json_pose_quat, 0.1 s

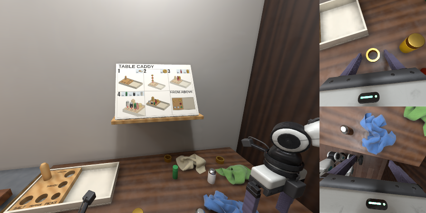R 327 -389 958, 0 0 -100, 0 -100 0, 128. L 503 109 817, 56 -15 -82, -26 -97 0, 86. Base. Head -14 14. Camera 160 -23 1355, 94 -24 -25, -25 -97 0
{"right": {"position": [0.327, -0.389, 0.958], "rotation": [0.000, -1.000, 0.000, 0.000], "gripper": 0.128}, "left": {"position": [0.503, 0.109, 0.817], "rotation": [0.039, 0.945, -0.124, 0.299], "gripper": 0.086}, "base": [0.000, 0.000, 0.000], "head": [-0.250, 0.251]}

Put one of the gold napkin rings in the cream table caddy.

{"left": {"gripper": 0.056}}
